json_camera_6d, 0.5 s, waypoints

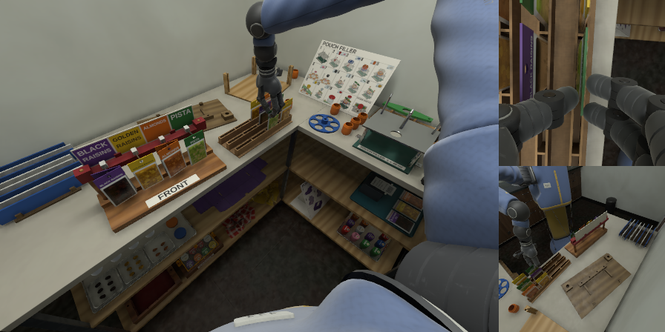R 92 -242 901, 15 56 81, 70 52 -49, 5, tips 0 -15 177, 15 13 179, -15 12 178. Base. Camera 635, 0 -68 -74
{"arm": {"position": [0.092, -0.242, 0.901], "rotation": [0.695, -0.643, 0.321, 0.703, 0.518, -0.487], "gripper": 0.005, "thumb": [0.000, -0.015, 0.177], "index": [0.015, 0.013, 0.179], "middle": [-0.015, 0.012, 0.178]}, "base": [0.000, 0.000, 0.000]}

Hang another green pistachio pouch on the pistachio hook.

{"arm": {"position": [0.092, -0.250, 0.893], "rotation": [0.697, -0.636, 0.330, 0.703, 0.518, -0.487], "gripper": 0.000, "thumb": [0.000, -0.007, 0.174], "index": [0.015, 0.007, 0.176], "middle": [-0.015, 0.005, 0.176]}, "base": [0.000, 0.000, 0.000]}
